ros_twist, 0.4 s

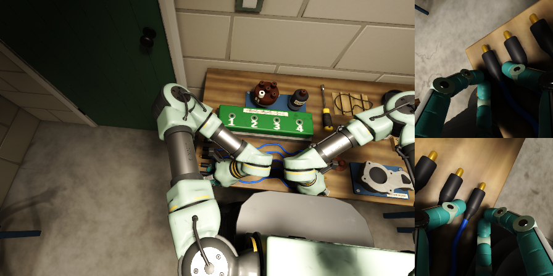R 268 -143 19, -8 -57 -82, -99 -2 10, 18, tips 0 -34 147, 8 4 147, -8 4 147. L 268 244 19, -9 57 -81, 99 0 -11, 18, tips 0 34 147, 8 -4 147, -8 -4 147. Base. Camera 111 225 796, 38 5 -93, 11 -99 -1

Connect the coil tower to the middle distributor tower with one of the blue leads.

right_twist: {linear: {x: 0.004, y: -0.029, z: -0.010}, angular: {x: -0.16, y: 0.00, z: 0.00}}
right_gripper: {position: 0.017}
right_thumb: {thumb_x: 0.000, thumb_y: 0.003, thumb_z: 0.000}
right_index: {index_x: 0.000, index_y: 0.000, index_z: 0.000}
right_middle: {middle_x: 0.000, middle_y: 0.000, middle_z: 0.000}
left_twist: {linear: {x: 0.006, y: 0.030, z: -0.010}, angular: {x: 0.15, y: 0.00, z: 0.00}}
left_gripper: {position: 0.017}
left_thumb: {thumb_x: 0.000, thumb_y: -0.003, thumb_z: -0.003}
left_index: {index_x: 0.000, index_y: 0.000, index_z: 0.000}
left_middle: {middle_x: 0.000, middle_y: 0.000, middle_z: 0.000}
cmd_vel: {linear: {x: 0.000, y: 0.000}, angular: {z: 0.000}}
